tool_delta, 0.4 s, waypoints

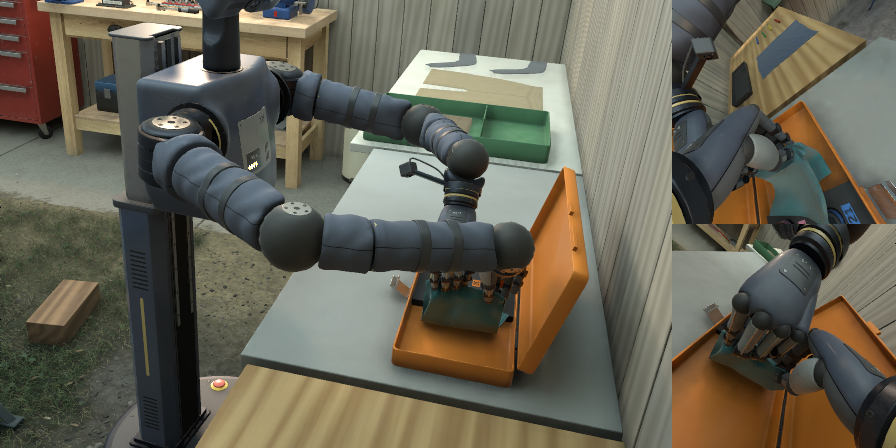R 295 622 1036, 6 97 23, 25 -24 94, 0, tips 14 36 124, 21 50 126, 5 52 126, -13 47 122, -27 49 109. L 212 621 1060, 0 100 0, 25 0 97, 0, tips 14 -36 124, 21 -50 126, 3 -49 126, -13 -47 122, -28 -49 109. Base. Camera 726, 2 44 90, 100 -5 0

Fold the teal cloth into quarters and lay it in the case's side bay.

R500446527488500500500t505532485i498481491m500489494r500500500l500501500 L500454539500500501500t505468485i498519491m502510495r500501500l500500500 B500500500
